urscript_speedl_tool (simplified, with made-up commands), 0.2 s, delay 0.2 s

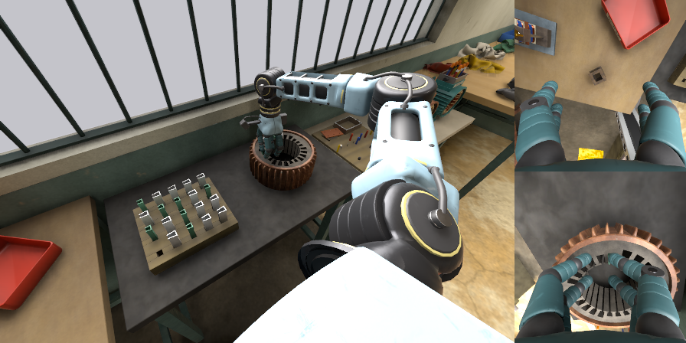R 41 468 543, 2 100 -8, -31 8 95, 22, tips 19 -19 131, 19 18 130, -19 20 131, -19 -20 131. L -539 305 -1, 0 100 0, 66 0 75, 112, tips 19 66 131, 19 -66 131, -19 -66 131, -19 66 131. Base. Head -49 46. Camera 592, 0 72 69, 100 0 0

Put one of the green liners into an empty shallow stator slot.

right: speedl(in_tool([0.014, -0.017, -0.089, 0.01, 0.00, 0.21]), a=5)
right: rq_move(202)
right: set_thumb([0.000, 0.000, 0.000])
right: set_index([0.000, 0.000, 0.000])
right: set_middle([0.000, 0.000, 0.000])
right: set_ring([0.000, 0.000, 0.000])
left: speedl(in_tool([0.001, 0.002, 0.000, 0.00, 0.00, 0.00]), a=5)
left: rq_move(0)
left: set_thumb([0.000, 0.000, 0.000])
left: set_index([0.000, 0.000, 0.000])
left: set_middle([0.000, 0.000, 0.000])
left: set_ring([0.000, 0.000, 0.000])
set_base([0.000, 0.000, 0.00])
set_head([0.00, 0.00])
